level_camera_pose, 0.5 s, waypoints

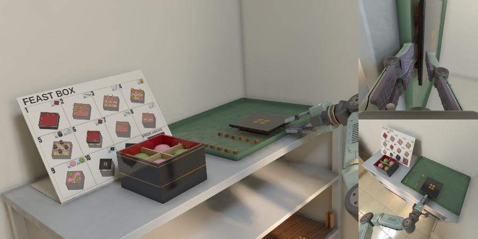R 336 420 1272, -65 34 68, -24 -94 24, 22. Base. Camera 458, -3 28 96, 100 10 0
R584605568435534568476406524022 B500500500

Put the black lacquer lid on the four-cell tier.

R580606572435534567476406525000
